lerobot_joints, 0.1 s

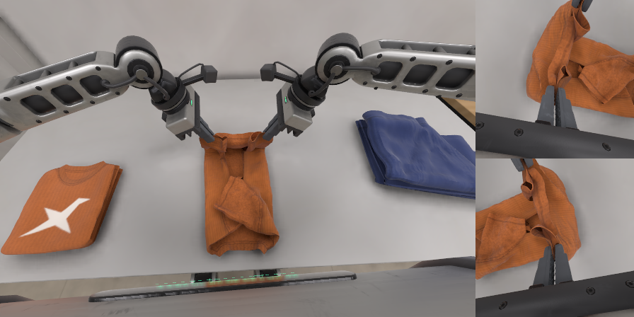R joints 87 50 -93 115 -89 63 -19, 415 -104 942, 10 39 -91, 99 -14 5, 4. L joints 74 38 -77 111 -97 74 -18, 418 47 943, 7 -40 -92, -100 -6 -5, 5. Torso joints 411. Base. Head -4 55. Camera 112 -5 1273, 57 -4 -82, -7 -100 0
{"right_j1.pos": 87.0, "right_j2.pos": 50.1, "right_j3.pos": -92.7, "right_j4.pos": 115.1, "right_j5.pos": -89.2, "right_j6.pos": 63.0, "right_j7.pos": -18.6, "right_grip.pos": 4, "left_j1.pos": 74.0, "left_j2.pos": 38.4, "left_j3.pos": -76.7, "left_j4.pos": 110.5, "left_j5.pos": -96.6, "left_j6.pos": 73.9, "left_j7.pos": -17.7, "left_grip.pos": 4, "t1.pos": 410.9, "forward.pos": 0.0, "left.pos": 0.0, "turn_left.pos": 0.0, "pan.pos": -4.0, "tilt.pos": 54.9}

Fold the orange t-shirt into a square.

{"right_j1.pos": 87.0, "right_j2.pos": 51.0, "right_j3.pos": -92.7, "right_j4.pos": 117.1, "right_j5.pos": -89.5, "right_j6.pos": 62.9, "right_j7.pos": -18.8, "right_grip.pos": 6, "left_j1.pos": 73.8, "left_j2.pos": 39.1, "left_j3.pos": -76.6, "left_j4.pos": 112.2, "left_j5.pos": -96.2, "left_j6.pos": 74.1, "left_j7.pos": -18.0, "left_grip.pos": 6, "t1.pos": 410.9, "forward.pos": -0.2, "left.pos": 0.0, "turn_left.pos": 0.0, "pan.pos": -4.0, "tilt.pos": 54.8}
